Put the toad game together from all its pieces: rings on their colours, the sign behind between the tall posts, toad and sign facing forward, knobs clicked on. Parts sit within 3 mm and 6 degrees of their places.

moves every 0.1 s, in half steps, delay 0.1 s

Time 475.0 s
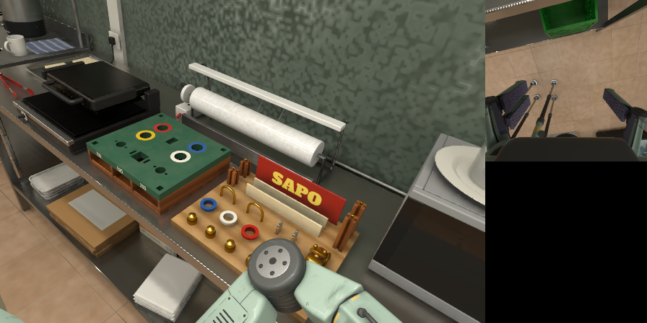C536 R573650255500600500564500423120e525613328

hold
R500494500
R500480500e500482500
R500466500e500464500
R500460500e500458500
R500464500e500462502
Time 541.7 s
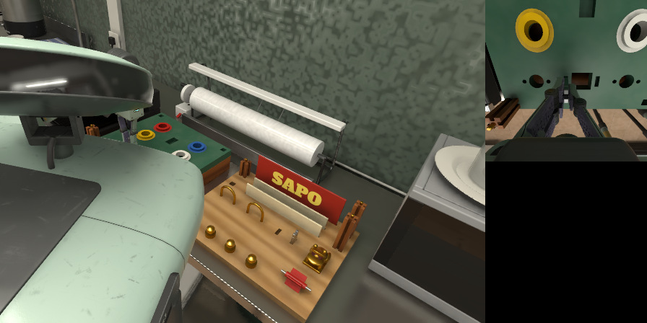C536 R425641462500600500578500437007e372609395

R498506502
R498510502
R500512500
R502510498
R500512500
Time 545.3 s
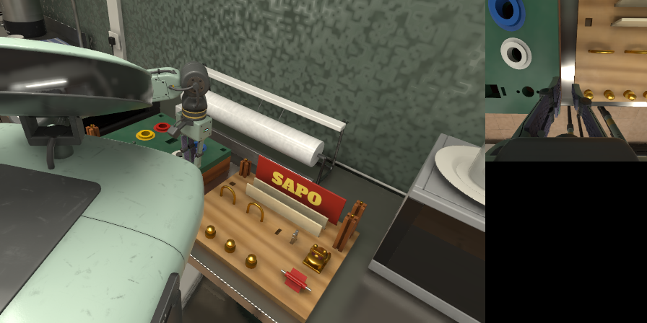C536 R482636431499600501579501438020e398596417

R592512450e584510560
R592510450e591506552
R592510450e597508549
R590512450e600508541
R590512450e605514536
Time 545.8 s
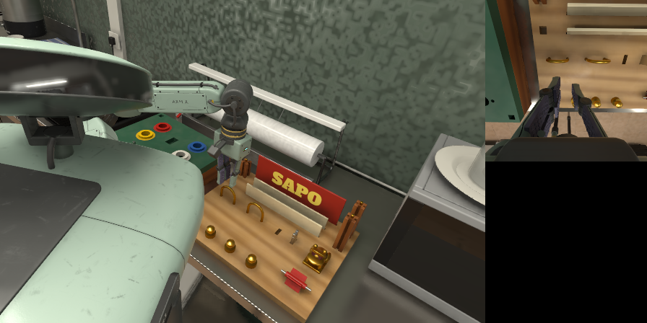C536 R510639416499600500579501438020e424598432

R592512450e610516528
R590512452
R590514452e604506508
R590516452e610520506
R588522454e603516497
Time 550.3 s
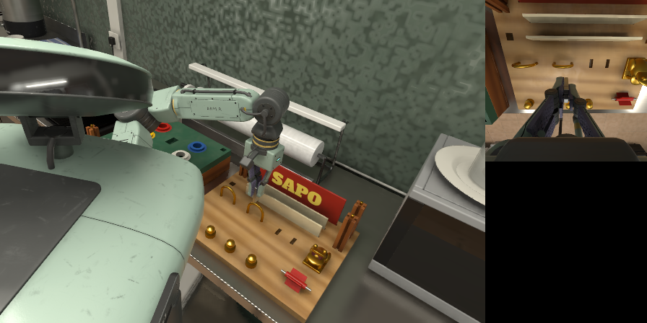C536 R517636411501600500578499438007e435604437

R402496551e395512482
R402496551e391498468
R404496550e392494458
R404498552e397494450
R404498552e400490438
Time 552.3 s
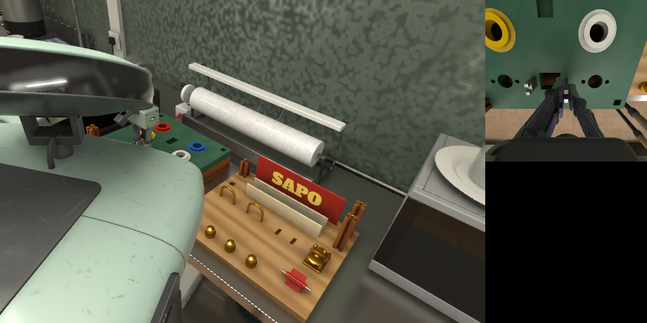C536 R439641451500600500578500438007e373607396

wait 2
R500502500
R500506500
R500508500
R500510500
R500510500
R500510500
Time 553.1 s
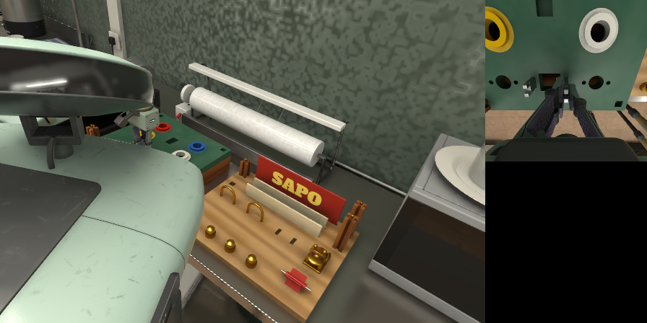C536 R439643451500600500578500438007e372608396

R500512500
R500514500
R500516500
R500516500
R500516500
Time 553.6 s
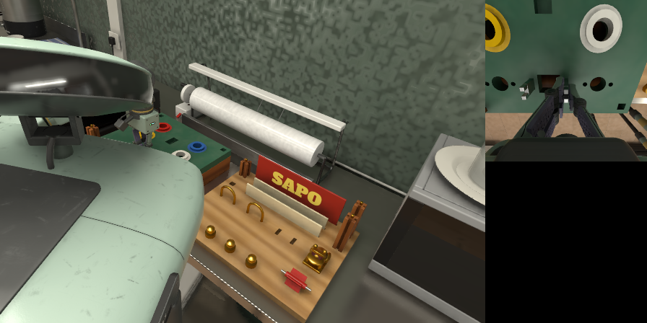C536 R438645451500600500578500438007e372609396

R500514502
hold
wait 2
R500504500
R500502500500500500510
R500500500500500500506
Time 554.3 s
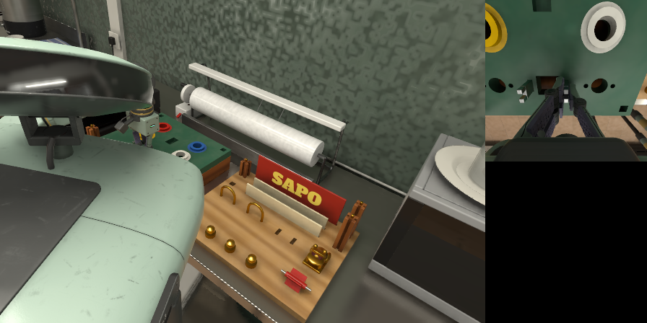C536 R438646451500600500578500438007e372610396

hold
hold
R500498500500500500507
R500488500e502488496
R502472498
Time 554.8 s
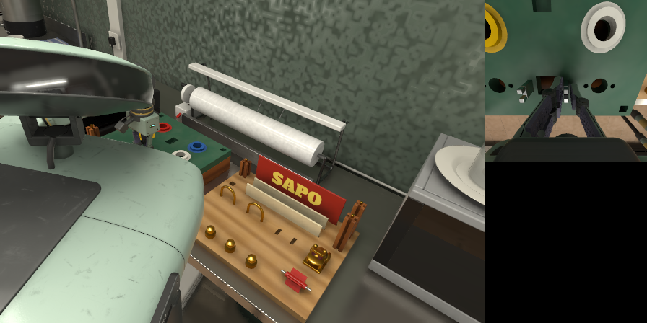C536 R438646451500600500578500438017e372609396

R507452495
R515440488500502500527
R538444468500508500500e518464502
R560456448500514500500e522464504
R573476440500522500500e523476515
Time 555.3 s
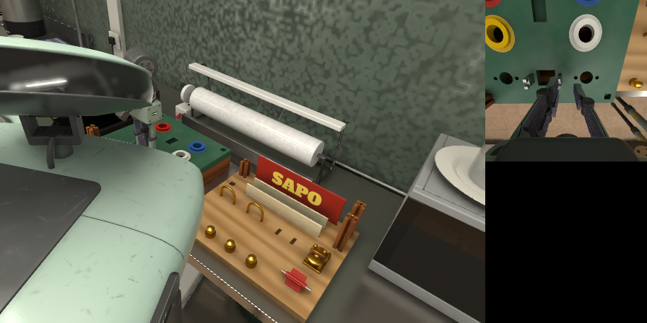C536 R445633446500600500576500435034e376601396

R580490435500532500500e523484525
R580500433500536500500e527488531
R578506432498536500500e530490534
R580510433498538498500e538490538
R578512434498538498500e542490541
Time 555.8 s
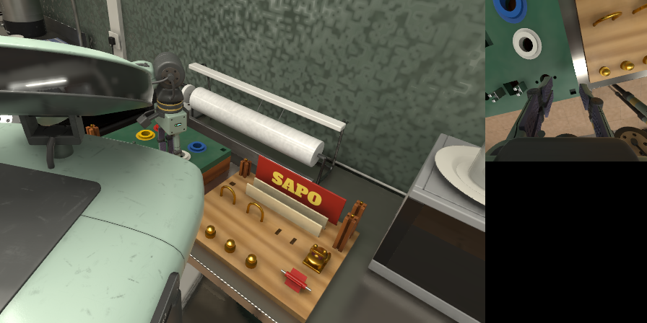C536 R466631428499600501553501415047e385597405

R578512432498538500500e551490548
R580514433498538500500e567508570
R582514433500538498500e577508571
R578512436500538498500e585510568
R576510434498536498500e595512565
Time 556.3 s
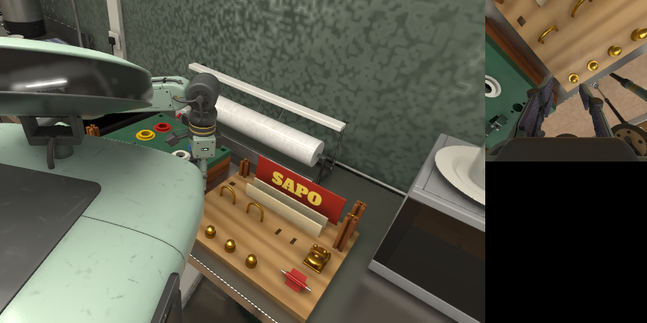C536 R488635410499600501519501402047e404596421

R580512435498536500500e602504556
R580514435498538500500e615508551
R578512432498538498500e618508539
R578512434498536498500e625514532
R580512435500536498500e632516523
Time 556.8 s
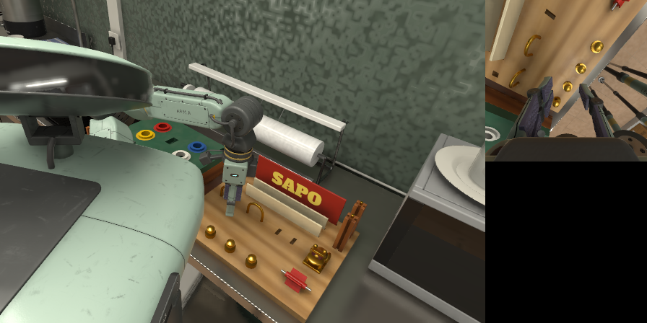C536 R509638392500600500483500401047e436598434

R580514435500538498500
R578514434500538500500
R578516432500538500500
R578520434498534498500
R580526436498530498500e615530481
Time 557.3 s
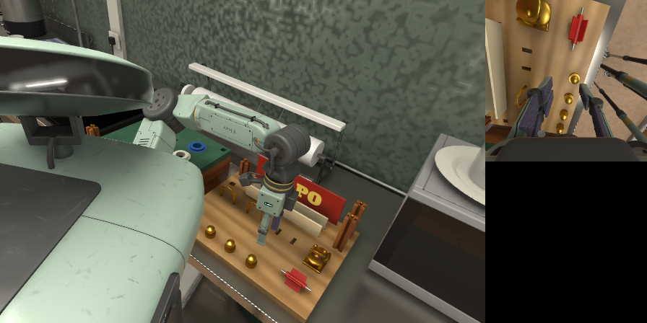C536 R531642373499600501450500413047e469598432

R573532442500522498500e605536478
R557538454500514498500
R540538468
R522532486
R508524497
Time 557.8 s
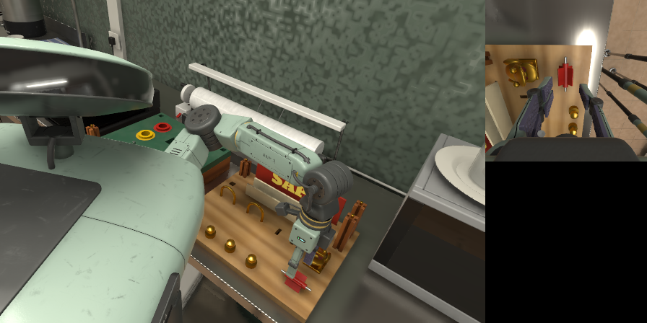C536 R547652360499600501438500422047e488605427

R502512500
hold
hold
R500512500
R500524500
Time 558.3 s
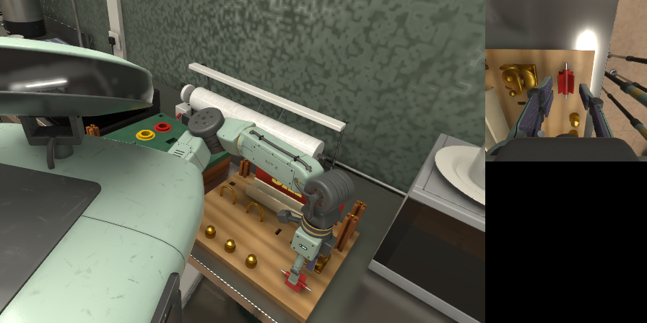C536 R547654360500600500438500422047e488606427

R500536500
R500542500500500500496e499512506
R500534500
R502520500
R500508500
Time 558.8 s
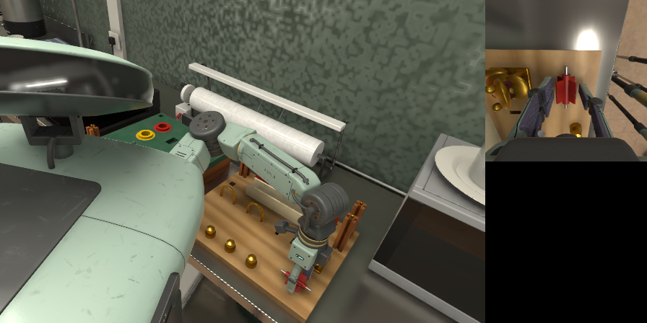C536 R547663360500600500438500422043e489609429

hold
hold
R500500500500500500485
hold
hold
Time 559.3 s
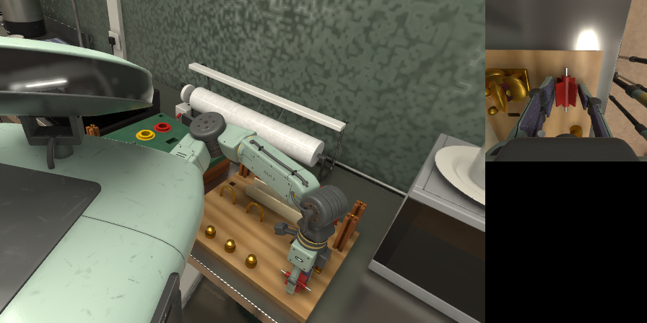C536 R547663360500600500438500422037e489610429

hold
hold
hold
R500498500
R500488502
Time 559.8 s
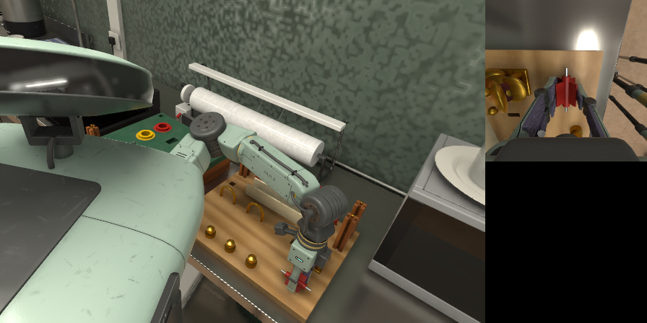C536 R547663360500600500438500422031e489610429

R495474506
R476462519
R456452537
R438454553e424492532
R427464562e407500536
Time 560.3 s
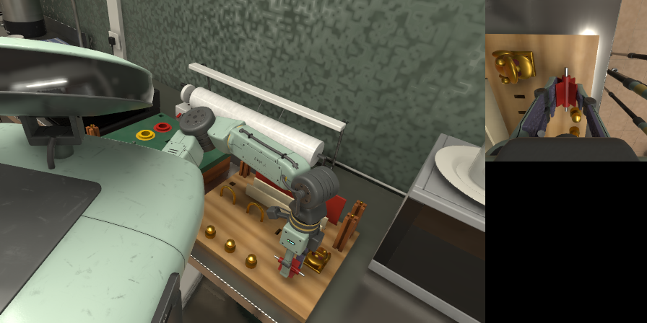C536 R536652370501600500438501422031e478607433

R420472565e399510537
R418476567e398518533
R420480567e395516524
R418482569500500502500e376498510
R418482569e371496500
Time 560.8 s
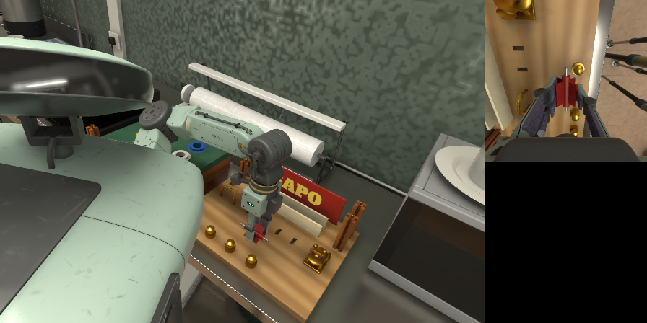C536 R514646388501600500438500421031e448610440

R418482569e369492487
R420484569e368490475
R420484567e371492465
R420484567e378492454
R420484569e385490445
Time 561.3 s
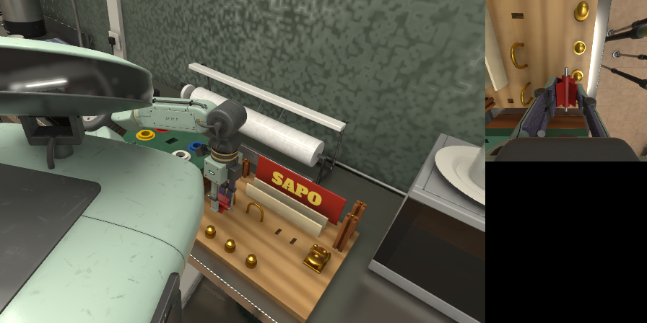C536 R494642405500600500438500422031e412608432

R422484568e398494442
R422484568e407492435
R420484567e417488430
R420482567e427488431
R420484567502500500500e439488433
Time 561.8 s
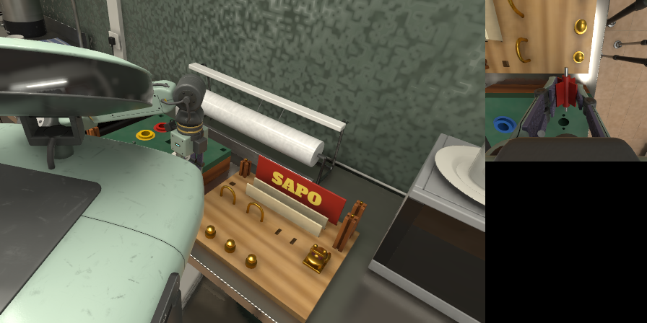C536 R471637423500600499438500422031e387607414

R420484571e450494442
R420484571e460490443
R420486569e469490452
R418488569e475484453
R420490569e482490466
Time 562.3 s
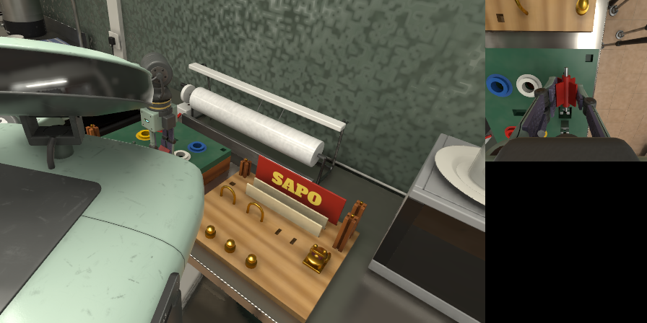C536 R449633442501600499438500422031e376604399

R424496566e488508485
R431506561e489516493
R451520545e491506489
R468528531e494492483
R484528516e495494487
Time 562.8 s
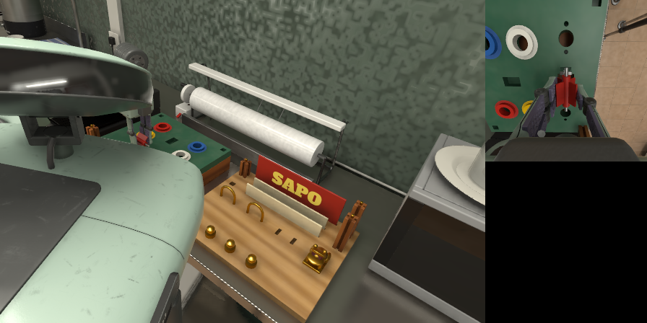C536 R433636456500600500438500422031e373605395

R496522504
R502512500
R502504500
R502502500
R500502500
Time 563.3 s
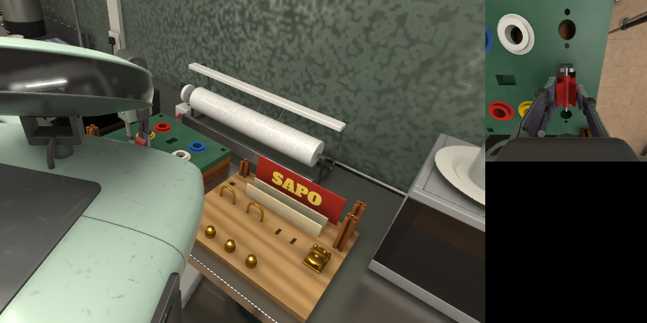C536 R432640457500600500438500422031e372606394

hold
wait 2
R500502498
R500506498500502500500
R500508498
R500510500
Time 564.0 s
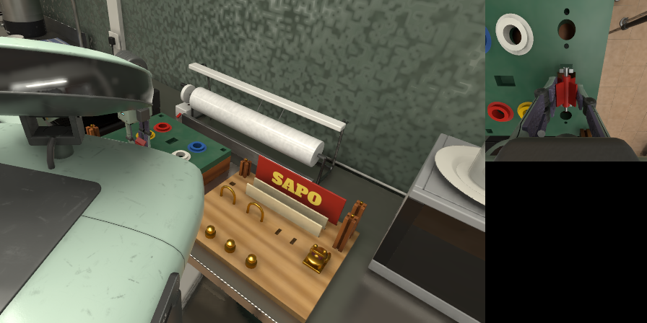C536 R432641456500600500437500422031e372607394

R500510500
R500510500
R500512500
R500510500
R500506500
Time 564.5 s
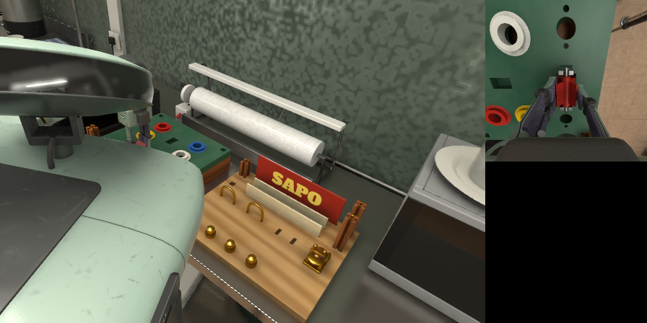C536 R432644456500600500437500422031e371609394

hold
R500502500
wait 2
R500502500500500500510
R500502500500500500507
hold
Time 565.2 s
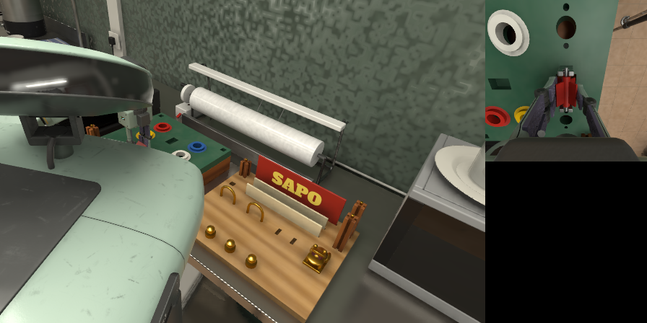C536 R432644456500600500437500422035e371609394

hold
R500494500500500500507
R500482500
R504468498e508480499
R513456495e514470502
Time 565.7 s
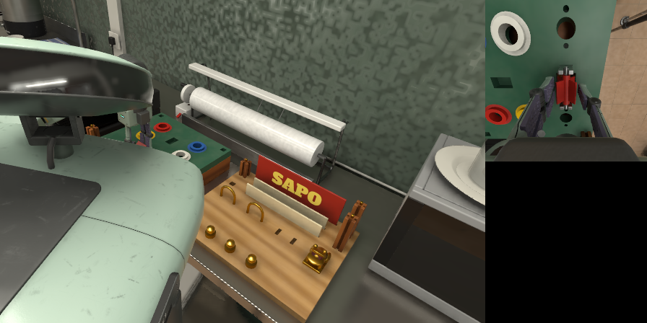C536 R432641456500600500437500422045e372607394

R531454489500500500475e519468508
R561466479e526468517
R586480469e533468526
R599494465e537470530
R601504465e541472533
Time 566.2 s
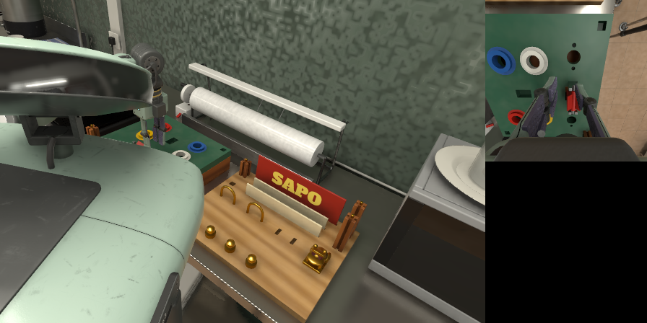C536 R453633449499600501437500422020e380598400

R601510465e543488545
R601512465498498498500e546506559
R601514463e553514568
R599518465e559516567
R601520463
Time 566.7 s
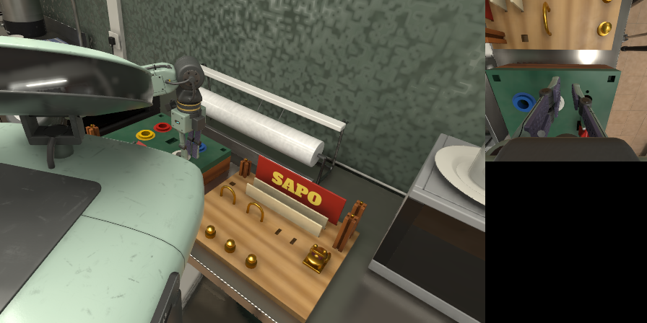C536 R481637439500600500438500422020e394598416

R597522465e572512558
R597526465e576514557
R584532471
R563534479e554518536
R542532485e538534535
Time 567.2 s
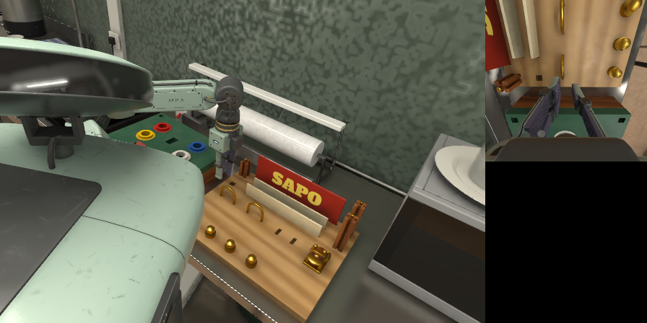C536 R503645431500600500438500422020e413600429

R519528492e518530522
R504518498
hold
hold
R500500500
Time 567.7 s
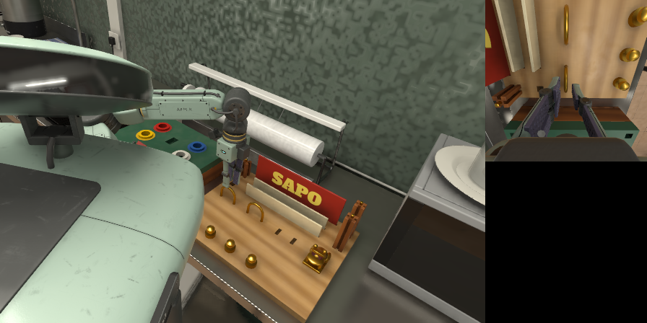C536 R504648431500600500438500422020e415605432

hold
R500504500
R500516500
R500528502
R500538502
R500538500500500500496
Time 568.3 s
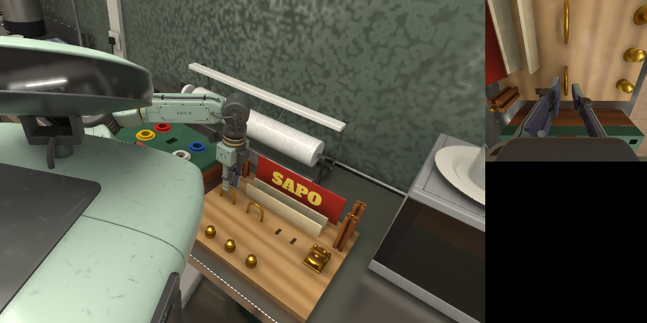C536 R504654431500600500438500422020e415608433

R500528498e498508502
R500516500e498498498
hold
hold
R500500500500500500484
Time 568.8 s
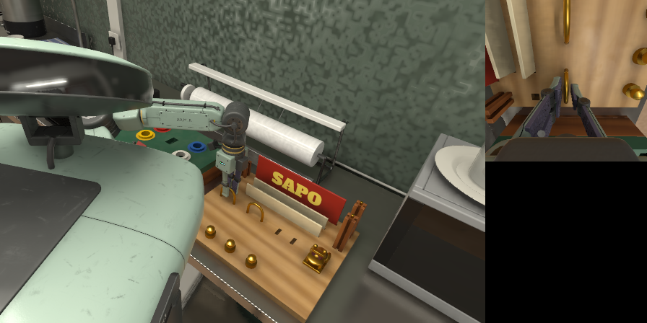C536 R504658431500600500438500422016e414608433

hold
hold
hold
hold
hold
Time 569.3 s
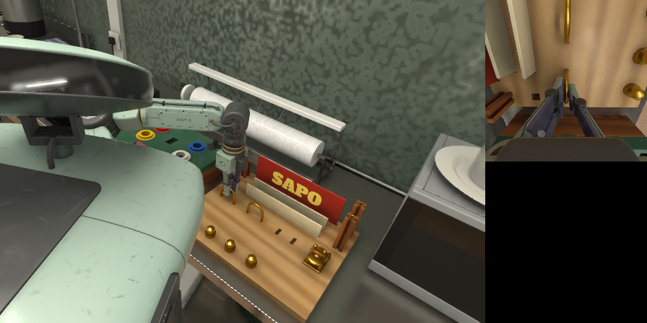C536 R504658431500600500438500422007e414608433

hold
hold
hold
R500492498
R500480498
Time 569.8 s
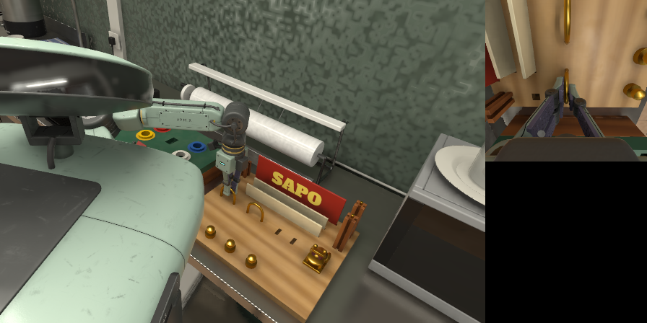C536 R504658431500600500438501422006e414608433

R498460500
R494442501
R479424508e492470483
R462410518e477468475
R441416528e461482473
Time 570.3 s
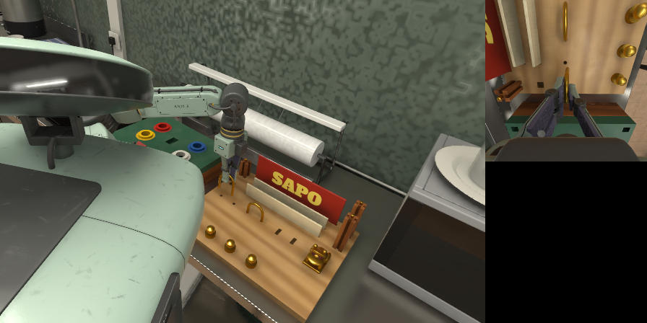C536 R500640433500600500438500422006e412602429

R426436536e449496472
R413450541502500500500e441504469
R405460544e437510467
R402470545502500500500e433494450
R400478547502500500500e436494446
